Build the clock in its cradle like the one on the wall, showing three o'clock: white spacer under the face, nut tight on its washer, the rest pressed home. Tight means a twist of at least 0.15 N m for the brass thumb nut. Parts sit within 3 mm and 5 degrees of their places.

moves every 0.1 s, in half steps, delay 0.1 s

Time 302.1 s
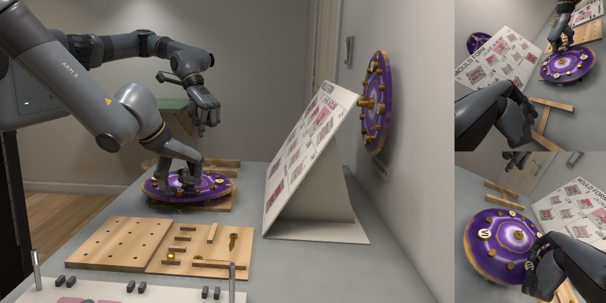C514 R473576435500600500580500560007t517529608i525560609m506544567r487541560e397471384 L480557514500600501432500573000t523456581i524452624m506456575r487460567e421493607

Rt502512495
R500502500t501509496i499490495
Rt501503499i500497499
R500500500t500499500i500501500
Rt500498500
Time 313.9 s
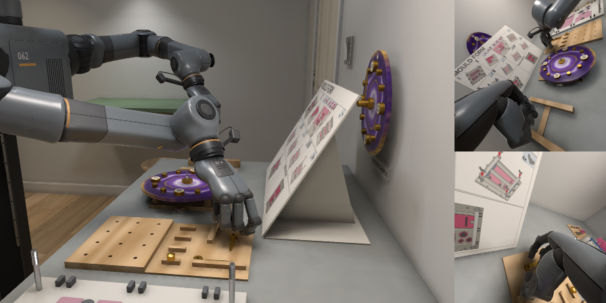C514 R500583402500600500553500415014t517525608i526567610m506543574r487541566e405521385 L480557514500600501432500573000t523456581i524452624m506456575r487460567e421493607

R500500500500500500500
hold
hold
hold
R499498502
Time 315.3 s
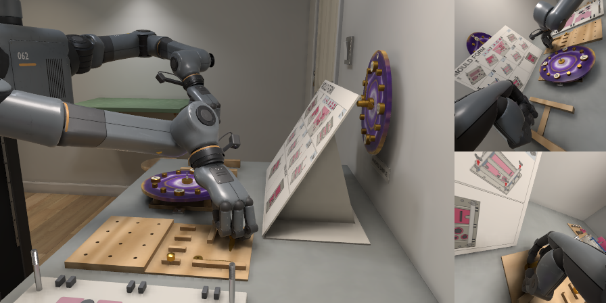C514 R500585401500600500553500415002t517531608i525556609m506543574r487541566e405522385 L480557514500600501432500573000t523456581i524452624m506456575r487460567e421493607

Rt501507496i499493495m500500498r500500498
R500498500t502512494i499489492m500500497r500500497
R500488500t502514494i499487492m500500497
R500478500t502515493i499486491m500500497r500500497
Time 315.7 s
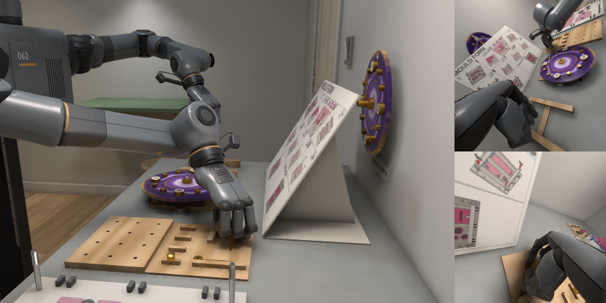C514 R500585401500600500553500415002t517531608i525556609m506543573r487541565e405522385 L480557514500600501432500573000t523456581i524452624m506456575r487460567e421493607

R498468499m500500497r500500497
R494462511m500500497
R482458535t504515493m500500497r500500497
R469460560
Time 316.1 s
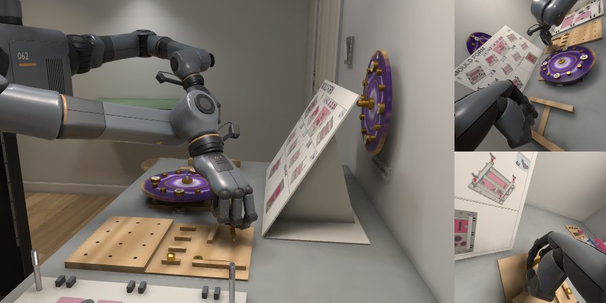C514 R499579402500600500553500415002t515531608i525556609m506544569r487541561e404520384 L480557514500600501432500573000t523456581i524452624m506456575r487460567e421493607

R458464580t505515493m500500497r500501497e506490502
R453470593e512492507
R449474598500498500500
R449478600m500501498r500501499
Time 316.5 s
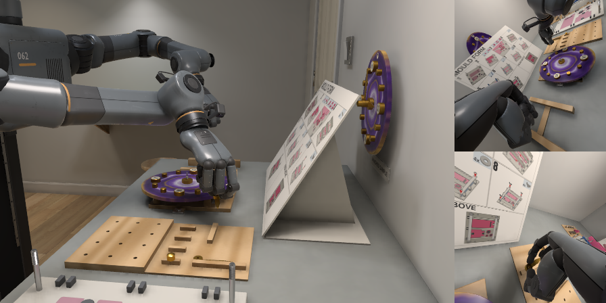C514 R491571418500600500553500415002t515531608i525556609m506544565r487541558e406518384 L480557514500600501432500573000t523456581i524452624m506456575r487460567e421493607

R449480600
R451486599e533500532
R451492595e539476534
R460502578499498502500e537462530
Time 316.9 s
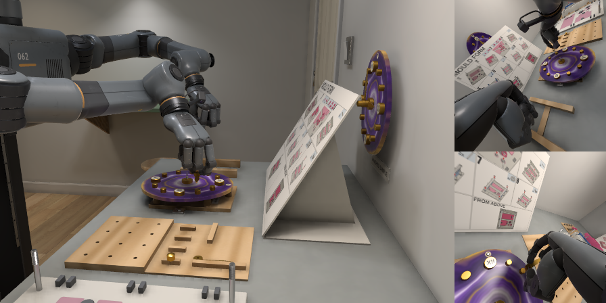C514 R481566440501600500554500416002t515531608i525556609m506545563r486542557e411520390 L480557514500600501432500573000t523456581i524452624m506456575r487460567e421493607

R474516551e526468521
R487518526e516482515
R495510509e505492504
hold
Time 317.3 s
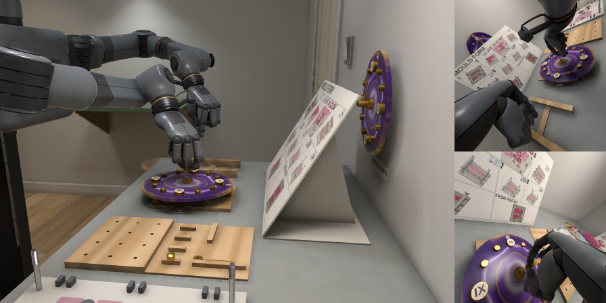C514 R474569452500600499554499416002t515531608i525556609m506545563r486542557e417513395 L480557514500600500432500573000t523456581i524452624m506456575r487460567e421493607

hold
hold
R500500503500520500500e511488512
R500502503500536500500e524472527
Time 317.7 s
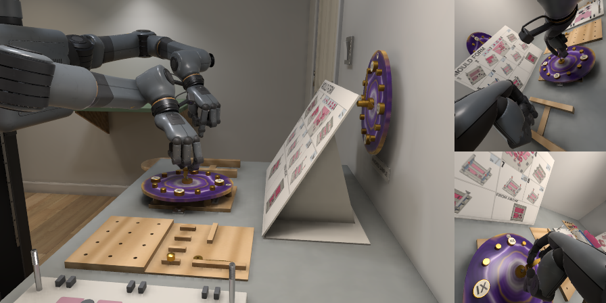C514 R474569453500600500554500416002t515531608i525556609m506545563r486542557e417513395 L480557514500600501432500573000t523456581i524452624m506456575r487460567e421493607

R502502501500526500500t506515493i499485490e518472520
R502504501e508482509
R500508500e503486503
R498512499e503486503
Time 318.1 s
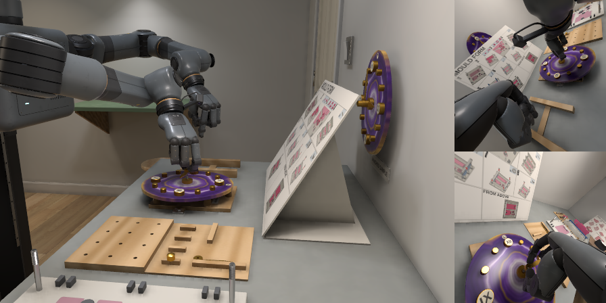C514 R475570453500600500539500408002t517531608i525556610m506545563r486542557e421508399 L480557514500600500432500573000t523456581i524452624m506456575r487460567e421493607

R498516499e502492501
R501514498e502488501
hold
R500504500
